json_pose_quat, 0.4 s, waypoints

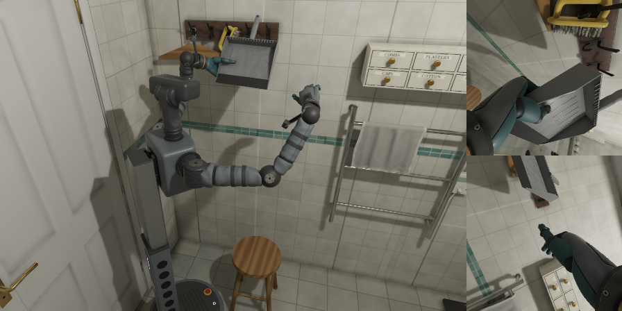R 591 -198 1462, 79 35 -50, 9 75 66, 0, tips 64 96 81, 21 80 125, 5 80 125, -12 81 121, -33 81 110. L 433 170 1561, 84 -54 7, -45 -62 64, 0, tips 16 -40 123, 22 -53 125, 3 -51 124, -12 -49 120, -27 -49 109. Camera -278 -1067 1939, 42 74 -52, 87 -50 -1
{"right": {"position": [0.591, -0.198, 1.462], "rotation": [0.399, 0.193, 0.845, 0.299], "gripper": 0.000, "thumb": [0.064, 0.096, 0.081], "index": [0.021, 0.080, 0.125], "middle": [0.005, 0.080, 0.125], "ring": [-0.012, 0.081, 0.121], "little": [-0.033, 0.081, 0.110]}, "left": {"position": [0.433, 0.170, 1.561], "rotation": [0.432, 0.681, 0.044, 0.589], "gripper": 0.000, "thumb": [0.016, -0.040, 0.123], "index": [0.022, -0.053, 0.125], "middle": [0.003, -0.051, 0.124], "ring": [-0.012, -0.049, 0.120], "little": [-0.027, -0.049, 0.109]}}

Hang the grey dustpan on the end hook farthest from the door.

{"right": {"position": [0.589, -0.197, 1.462], "little": [-0.034, 0.081, 0.109]}, "left": {"position": [0.432, 0.169, 1.561], "rotation": [0.433, 0.680, 0.044, 0.590], "thumb": [0.016, -0.073, 0.104], "index": [0.018, -0.028, 0.111], "middle": [0.004, -0.042, 0.120], "ring": [-0.011, -0.046, 0.119]}}
